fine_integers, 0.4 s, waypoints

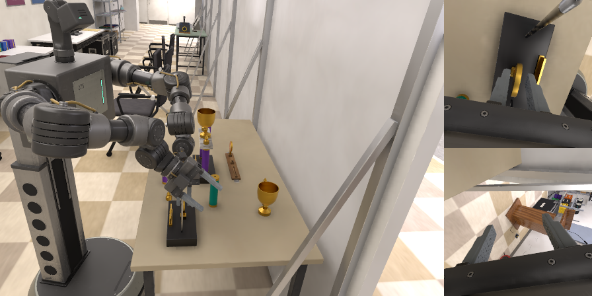R 628 -297 258, 82 -5 -57, 57 24 79, 75. L 518 -147 113, 6 -20 -98, -97 -24 -1, 26. Base. Camera 720 -1021 786, -8 89 -45, 99 12 7
62782,-29689,25769,14265,17622,6818,7511,51808,-14709,11251,23704,-18557,2548,2567,0,0,0

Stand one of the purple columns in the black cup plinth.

62753,-29634,25823,14259,17615,6820,7511,53920,-11026,15965,24602,-17158,3722,2567,2,0,0
